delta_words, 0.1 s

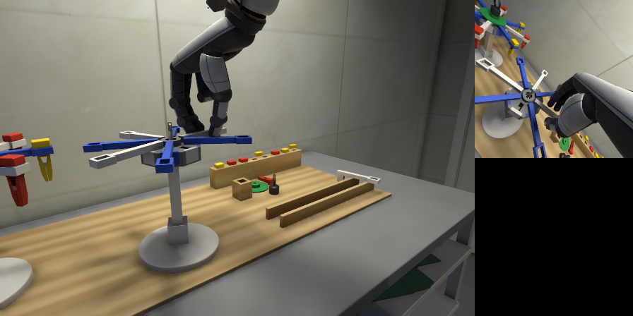R -64 102 549, 0 99 13, -81 -7 58, 26, tips 21 43 177, 33 90 178, 9 90 178, -14 58 88, -31 56 82. Base. Camera 329, 0 29 96, 100 2 0

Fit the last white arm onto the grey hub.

R right 2 up 30 away 3 cw 1 close 1t500500500i500500500m500500500r500500503l501500502 B500500500
